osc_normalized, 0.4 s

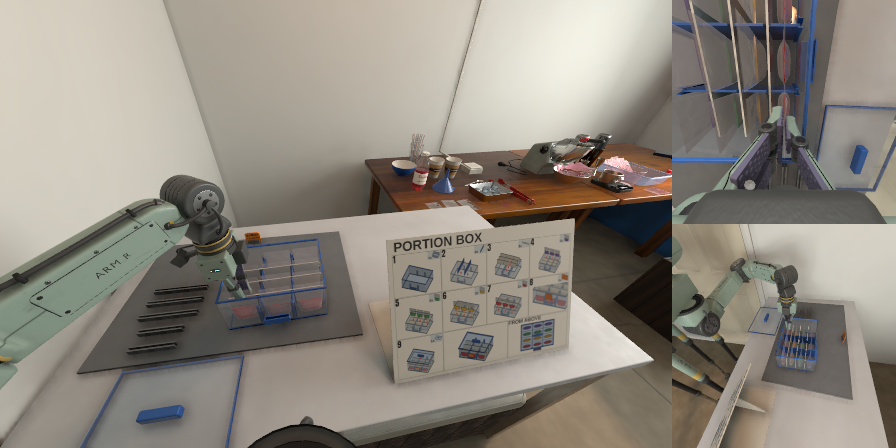R 608 70 113, -1 -4 -100, -99 17 0, 1. Base. Camera 238 -30 542, 75 -27 -60, -34 -94 0

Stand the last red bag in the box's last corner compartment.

[0.000, 0.000, -0.048, 0.000, 0.000, 0.000, 0.73, 0.000, 0.000, 0.000]
